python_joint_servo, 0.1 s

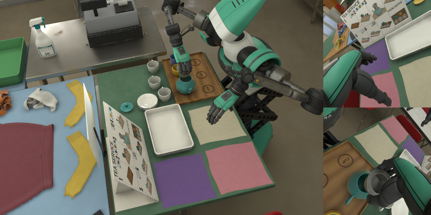R joints 134 56 -95 126 126 -70 -22, 359 -78 173, -3 -15 -99, -3 99 -15, 61, tips 15 11 124, 21 85 125, 4 87 125, -12 85 122, -27 83 109. L joints 98 103 -49 136 94 -82 35, 399 332 213, 0 1 -100, -100 0 0, 96, tips 15 12 123, 21 -106 124, 4 -106 125, -13 -107 122, -28 -104 102. Torso joints 144. Base. Camera 968 1095 1282, -24 -64 -73, -90 43 -7
right.servo_j([2.336, 0.983, -1.663, 2.200, 2.204, -1.227, -0.387])
right.gripper.move(0.061)
right.move_thumb(0.015, 0.011, 0.124)
right.move_index(0.021, 0.085, 0.125)
right.move_middle(0.004, 0.087, 0.125)
right.move_ring(-0.012, 0.085, 0.122)
right.move_little(-0.027, 0.083, 0.109)
left.servo_j([1.706, 1.798, -0.855, 2.366, 1.645, -1.427, 0.618])
left.gripper.move(0.096)
left.move_thumb(0.015, 0.012, 0.123)
left.move_index(0.021, -0.106, 0.124)
left.move_middle(0.004, -0.106, 0.125)
left.move_ring(-0.013, -0.107, 0.122)
left.move_little(-0.028, -0.104, 0.102)
torso.move(0.144)
base.move(0.000, 0.000, 0.000)

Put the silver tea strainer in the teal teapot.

right.servo_j([2.327, 0.995, -1.681, 2.249, 2.180, -1.191, -0.378])
right.gripper.move(0.046)
right.move_thumb(0.015, 0.023, 0.123)
right.move_index(0.021, 0.079, 0.125)
right.move_middle(0.004, 0.084, 0.125)
right.move_ring(-0.012, 0.083, 0.122)
left.servo_j([1.706, 1.799, -0.856, 2.366, 1.644, -1.426, 0.618])
